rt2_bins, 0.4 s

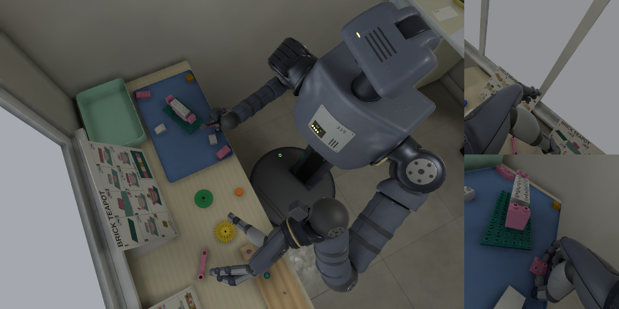R 240 -423 1, 13 -5 -99, -33 -94 0, 15, tips 17 25 107, 17 68 109, 7 43 75, -10 40 66, -22 39 60. L 551 50 542, 46 -75 -48, -84 -54 4, 96, tips 15 12 123, 21 -106 124, 4 -106 125, -13 -107 122, -28 -104 102. Base. Camera 558 85 1160, -23 -27 -93, -76 65 0

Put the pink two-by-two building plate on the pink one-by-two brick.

0 128 128 128 128 128 128 252 128 126 126 128 127 125 128 128 126 128 128 126 129 128 126 128 128 128 128 128 128 0 128 128 128 128 128 128 128 128 128 128 128 128 128 128 128 128 128 128
